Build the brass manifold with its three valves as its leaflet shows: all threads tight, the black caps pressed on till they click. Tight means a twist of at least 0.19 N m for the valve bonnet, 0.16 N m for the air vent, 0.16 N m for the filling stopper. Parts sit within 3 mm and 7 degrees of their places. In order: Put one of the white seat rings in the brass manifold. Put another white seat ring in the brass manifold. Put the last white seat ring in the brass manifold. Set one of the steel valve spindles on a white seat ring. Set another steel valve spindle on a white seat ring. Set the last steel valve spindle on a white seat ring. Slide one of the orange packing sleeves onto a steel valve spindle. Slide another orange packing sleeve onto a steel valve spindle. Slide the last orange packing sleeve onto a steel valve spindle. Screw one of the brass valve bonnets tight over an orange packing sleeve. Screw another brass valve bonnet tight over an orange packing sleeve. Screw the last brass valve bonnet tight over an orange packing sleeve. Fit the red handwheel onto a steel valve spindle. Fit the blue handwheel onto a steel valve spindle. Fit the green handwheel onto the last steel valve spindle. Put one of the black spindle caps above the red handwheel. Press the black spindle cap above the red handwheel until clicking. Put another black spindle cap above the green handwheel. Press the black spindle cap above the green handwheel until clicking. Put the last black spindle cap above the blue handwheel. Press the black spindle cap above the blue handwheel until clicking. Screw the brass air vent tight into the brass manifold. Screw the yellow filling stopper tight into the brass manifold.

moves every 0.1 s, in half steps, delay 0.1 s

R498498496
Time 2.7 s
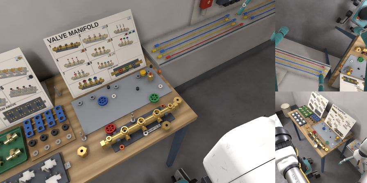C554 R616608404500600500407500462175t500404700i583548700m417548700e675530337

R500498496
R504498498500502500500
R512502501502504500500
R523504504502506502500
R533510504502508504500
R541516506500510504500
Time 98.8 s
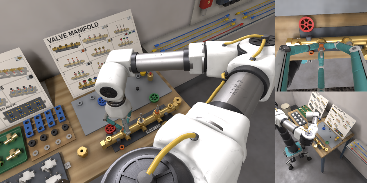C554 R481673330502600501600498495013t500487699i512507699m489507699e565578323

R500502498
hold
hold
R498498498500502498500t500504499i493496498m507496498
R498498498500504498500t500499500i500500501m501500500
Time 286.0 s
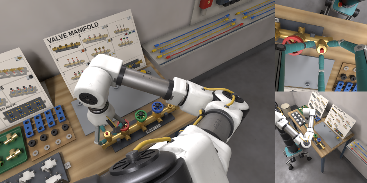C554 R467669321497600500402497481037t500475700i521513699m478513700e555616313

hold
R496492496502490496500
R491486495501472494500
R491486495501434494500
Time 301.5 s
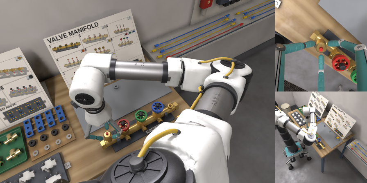C554 R467668321500600501572499570038t500475699i522513699m478513699e554597325

R498498498500358500500t500502500i498499500m502499500e509470507
R498504498500380500500t500504500i496498500m504498500
R500508498500408500500t500504500m504498500
R500508496500444500500t500504500i496498500m504498500
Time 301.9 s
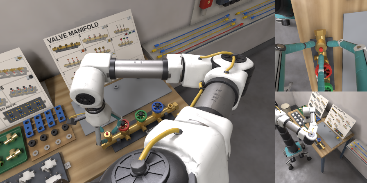C554 R466668321500600500503500600034t500477699i520512699m480512699e555594327

Rt500504500i496498500m504498500
Rt500499500i501500500m500499500
Rt500505498i493495497m507496497
Rt500512496i485490494m516491494
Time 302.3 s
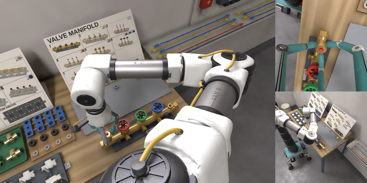C554 R466669321500600500479500598029t500480700i517511700m482510700e555593327

Rt500514496i482489494m518490494
R500498496500524500500
R500498498500568500500t500513496i482490494m518490494
R500498498500610500500i482490493m518489493
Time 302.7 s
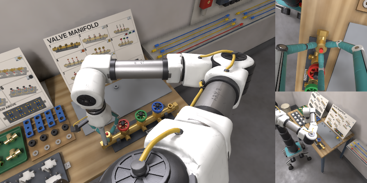C554 R467669321500600500484500599025t500481699i517509699m484510699e555593327

R498498498500636500500t500514496i480490493
R498498496500646500500
R498498496500648500500
R500498496500650500500
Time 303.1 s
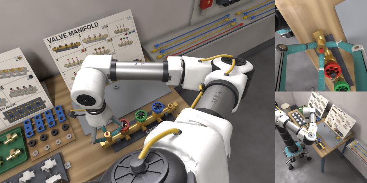C554 R467669321500600500553500585025t500481699i517509699m484510699e555596326

R500498496500650500500i480491493m517488494
R500498496500650500500
R500498498500650500500t500515495i478491492m518487492
R500498496500650500500
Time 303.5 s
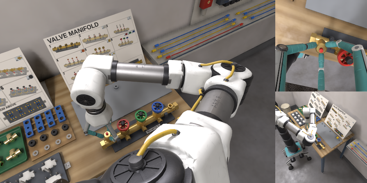C554 R467669321500600500598500519025t500481699i517509699m484510699e555599324

R500498496500650500500
R500498496500650500500
R498498496500650500500
R498498496500650500500
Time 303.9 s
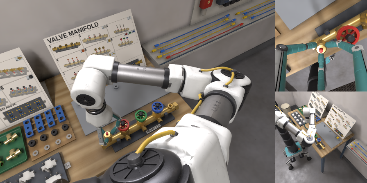C554 R467670321499600500580500441025t500481699i517509699m484509699e555603322

R498496496500650500500e502518486
R498496496500650500500
R500496496500650500500
R498496496500650500500
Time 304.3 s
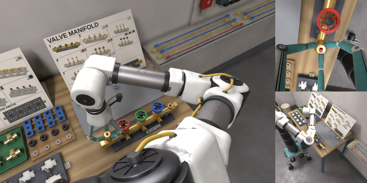C554 R467670321500600500511500401025t500481699i516509699m483509699e555607320

R498498496500650500500
R498496496500624498500
R500496496500582498500i477493492m517486493
Ri476496492m515483493
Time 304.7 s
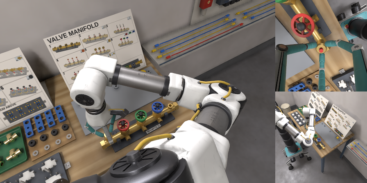C554 R466670321500600500440500420025t500481699i518507699m486512699e554612317

Ri475498492m514481493
hold
hold
R500496496500526500500i475498492m514480493
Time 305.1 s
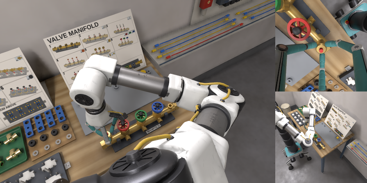C554 R467670321500600500431500427025t500481699i518507699m485512699e553614316

R500496496500548500500
R500496496500548500500i474499491m513479492
Ri475499492m513477492
hold
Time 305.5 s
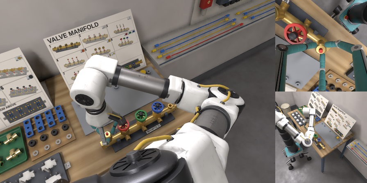C554 R467669321500600500418500442025t500481699i516507698m485513699e553615315

Ri477500493m513475492
hold
Ri476501492
hold
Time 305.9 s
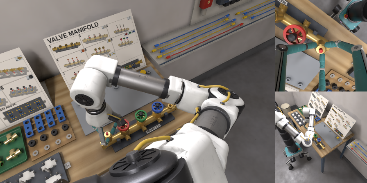C554 R467669321500600500417500445025t500481699i516508699m485513699e553615315

Rt500511496i482500495m513487494
R498498498502504500500t500504499i494500499m503493499
R498498498502506500500t500499500i501500500m499500500
Rt500498500i501500500m498500500
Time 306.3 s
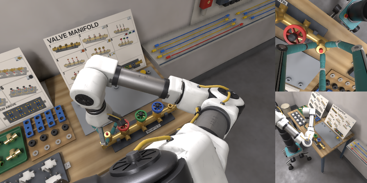C554 R467669321500600500416500445026t500481699i517509699m485514699e553615315

R498496498500504500500t500498500i501501500m498500500
R498492498500500500500t500498500i501501500m498500500
R498488496500490500500t500498500i501502499m498501500
R498488496500458500500t500499500m498501500
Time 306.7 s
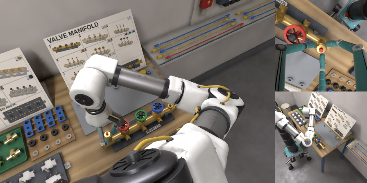C554 R467669321500600500416500446031t500478699i519509699m482514700e553615315

R500492496500420500500i502501500m498501500
R500496498500392500500t500499501i502501501m498499500
R500498496500378500500t500498501i502502501m498498500
R498498496500372500500
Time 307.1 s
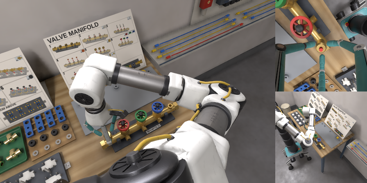C554 R467668321500600500445500417035t500476699i521511699m480514700e553613317

R498498496500370500500m499499500
R500498498500370500500
R500498498500378500500
R500506498500410500500
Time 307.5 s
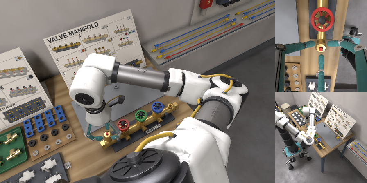C554 R467668321500600500513500401037t500475700i521512699m479513700e554608319

R498514496t500503500i498499500m502498500
R498516496t500505500i496498500m504497500
R498512498t500505500m504497500
R500506498t500505500i496498500m505497500
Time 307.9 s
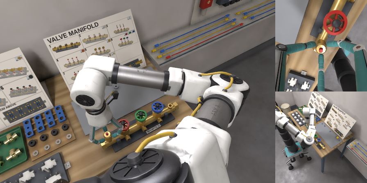C554 R466670321500600500542500409030t500479700i519511699m481511700e554607320

Rt500500499i496498500m505497500
Rt500505498i494496498m506496498
Rt500513496i485491495m516491494
Rt500521493i476486490m525487489
Rt500521493i475486490m526486489
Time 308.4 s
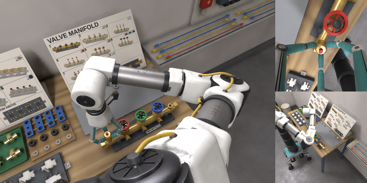C554 R467671321500600500542500409026t500481699i517510699m483509700e555607320

Ri476486489
Ri476485489
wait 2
R500498496500518500500
R500498496500536500500
R500498496500550500500
R500498496500558498500
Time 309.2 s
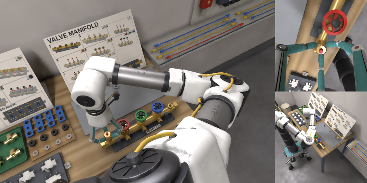C554 R466671321499600500535500406025t500481699i517509699m485510699e555607320

R502498498500560498500i473489489m522483489
R502498498500558498500i471491489
R502498496502542500500i470493489m519479489
R502498496i469495490m517477490
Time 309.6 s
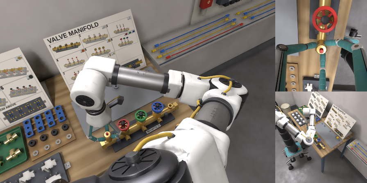C554 R466671321500600500505500400025t500482699i520505699m488513699e554609319

R502498496500512500500i468498490m516475490
hold
Ri468500490m515473490
Rm516472489
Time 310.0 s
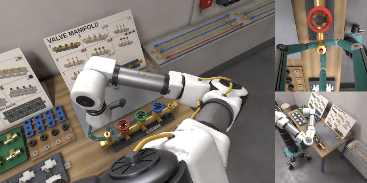C554 R467671321500600500495500400025t500481699i519504699m488514699e554610318

R498498496500512500500i469502490m516471489
R498498496500530500500i469503490m516470489
R498498496500538500500t501520493i468504489m515469488
R498498496502532500500
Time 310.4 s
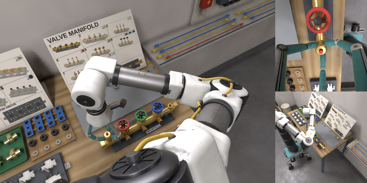C554 R467671321500600500490500401024t500481699i518504698m487514699e554610318

hold
Rt501520493i469504490m514468488
R498498498500504500500
hold
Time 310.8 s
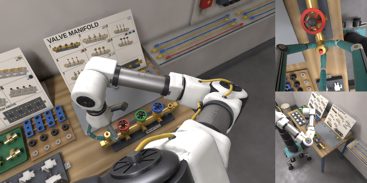C554 R467671321500600500478500403024t500481699i517505698m488515699e554611317

hold
R498498498500506500500t501515495i479497493m515480492
R498498496500508500500t500505499i492501498m504492498
Rt500499500i500501500m499500500
R498494496t500498500i500501500m498499500
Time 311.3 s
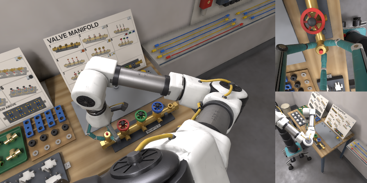C554 R467671321500600500476500403026t500481699i519504698m489516699e554611317

R498480496t500498500i500502500m497500500
R498460498t500498500i501502500m497500500
R501432508500494500500t500498500i502502500m497501500e504466520
R509416523500486498500e512436533
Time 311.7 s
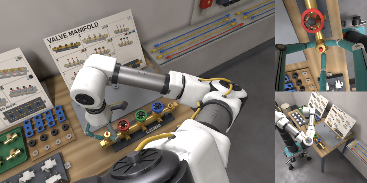C554 R466668321499600500475500403031t500477699i520506699m485516699e554610318

R522426554500472498500t500498500i503504500m495499500e527424525
R533454583500458500500t500498500i502505500m495498500e539426510
R542488610500448500500i501505501m495497501
R548512623500442500500
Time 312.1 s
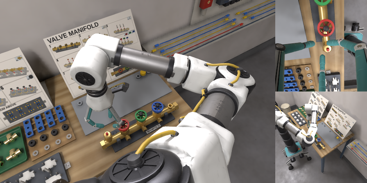C554 R470657330500600500491500400038t500475699i523511699m480515699e556601322

R551526631500442500500
R553530635502440500500
R553532635502440500500
R553532635502440500500
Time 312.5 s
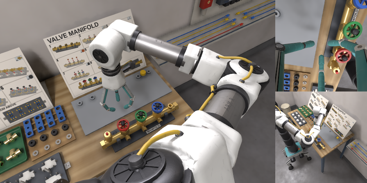C554 R478661352500600499523499403039t500474699i523513700m478514700e561595321

R553534635502440500500
R553534635502440502500
R553534635502440502500
R553534633502440500500
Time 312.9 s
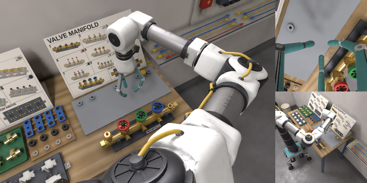C554 R487667374500600499553499415039t500474699i523513700m478514700e560594323

R553532635504440500500
R551532633504438500500
R551530629504440500500
R545530618504442500500
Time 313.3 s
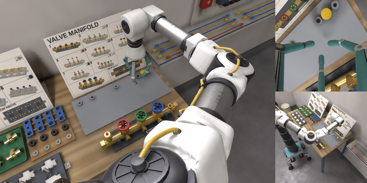C554 R495673396500600499578499437039t500474699i523513700m478514700e554595327

R537522597504452500500
R526516570502464500500
R515508541502478500500
hold
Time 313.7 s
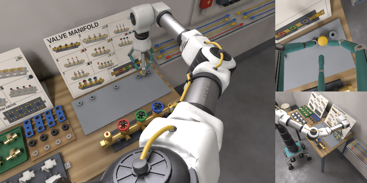C554 R501677411500600499591500459039t500474699i523513700m478514700e545595333

hold
R500496498
hold
hold
hold
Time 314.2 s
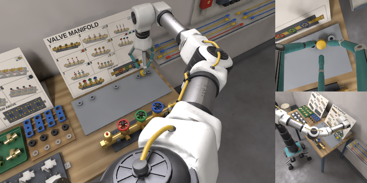C554 R502678413500600500592500462039t500474699i523513700m478514700e543595334

R500510496
R498524496
R498534496
R498534496t500502501i497499500m503498500
R500524496t500504501i495498500m505496500
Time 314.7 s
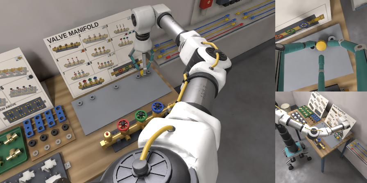C554 R502681413500600500592500462039t500474699i523513700m478514700e542596333

R500514496t500504500
R498504498502500500500t500506500i496497500m505497500
Rt500506500i496497500m505497500
Rt500505500i496497500m501499500
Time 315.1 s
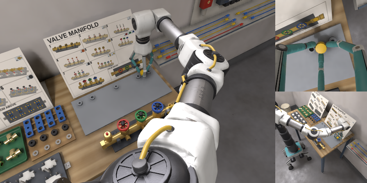C554 R502684413500600500592500462028t500479700i518511700m483510700e541597333

Rt500504498i494496498m506496497
Rt500512495i484491494m517490493
Rt500518493i477486490m524485490
Rt500514496i482489493m519489493
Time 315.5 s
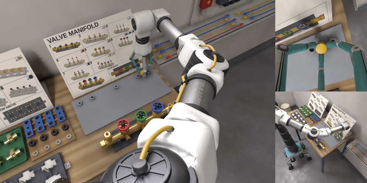C554 R502684413500600500592500462025t500481699i516510700m484510699e541597333

hold
Ri482489493
R500496496t500514496m518488493
hold
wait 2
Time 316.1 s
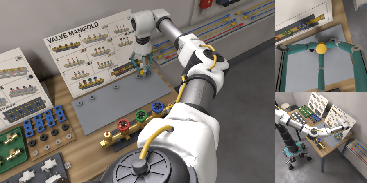C554 R502684413500600500592500462024t500482699i516510699m485509699e542597333

hold
R500494496
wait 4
R501480492
R506466483500498500500
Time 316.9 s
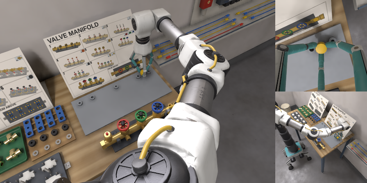C554 R502684413500600500592500462024t500482699i516510699m485509699e542597333

R521456453500492500500
R538456423500486500500
R555460393500482500500
R565464376500478500500t500515495i480489491m519488492
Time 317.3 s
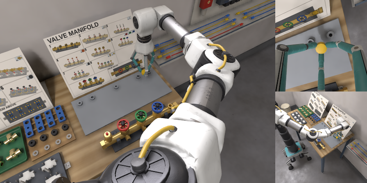C554 R505679408500600501594500465024t500482699i516510699m485509699e549595330

R568466366498476500500t500517494i478487490m522486491
R567468364498476500500t500519493i476486489m525485489
R567468362498476500500t500520493i475485489m526485489
R567468364498476500500
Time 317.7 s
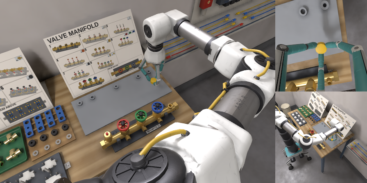C554 R515674388500600501597500476023t500482699i515510699m484509699e569588317

R566468368498474500500i475484489m526484489
R561470377496476500500
R549476398496478500500
R534482424498482500500
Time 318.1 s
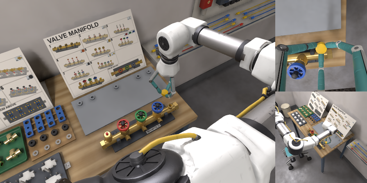C554 R526669368500600501599500490023t500482699i515510699m484509699e583574302

R519488454
R509492477498494500500
R503496490
hold
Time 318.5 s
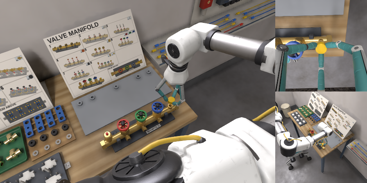C554 R531667358500600501600500498023t500482699i515510699m484509699e588565296

hold
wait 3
R498498498
hold
hold
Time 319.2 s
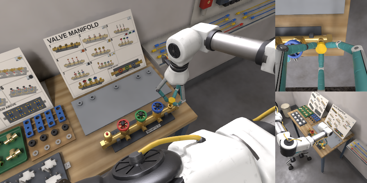C554 R531668358500600500600500498023t500482699i515510699m484509699e588565296

R496506498
R496516500500500498500
R496522498500500496500
R496524498
R498520498
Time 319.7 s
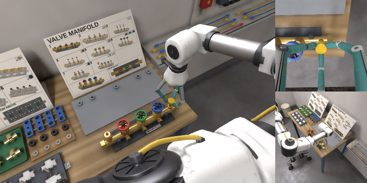C554 R531670358501600500600499498023t500482699i515510699m484509699e587567297

R498516498
R498512498502500500500
R498510498
Rt500519494i476483489
